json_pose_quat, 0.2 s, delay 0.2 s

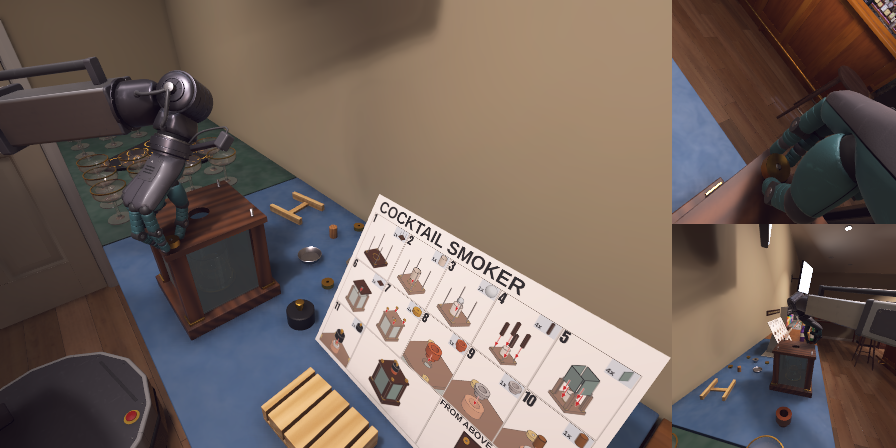R 307 -588 1080, 0 -1 -100, -99 -13 0, 20, tips 15 29 122, 24 65 123, 5 64 122, -8 29 65, -17 31 56. Base. Camera 71 -1134 1457, 64 52 -56, 61 -79 -2
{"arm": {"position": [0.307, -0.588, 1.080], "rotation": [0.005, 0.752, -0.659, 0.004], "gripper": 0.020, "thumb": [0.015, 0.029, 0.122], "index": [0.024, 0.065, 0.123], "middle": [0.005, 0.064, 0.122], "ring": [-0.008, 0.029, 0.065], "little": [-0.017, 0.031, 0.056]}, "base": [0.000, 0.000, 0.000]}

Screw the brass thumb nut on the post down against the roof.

{"arm": {"position": [0.307, -0.589, 1.081], "rotation": [0.003, 0.853, -0.523, 0.005], "gripper": 0.021, "thumb": [0.015, 0.028, 0.122], "index": [0.024, 0.066, 0.123], "middle": [0.005, 0.065, 0.122], "ring": [-0.009, 0.029, 0.065], "little": [-0.016, 0.031, 0.058]}}
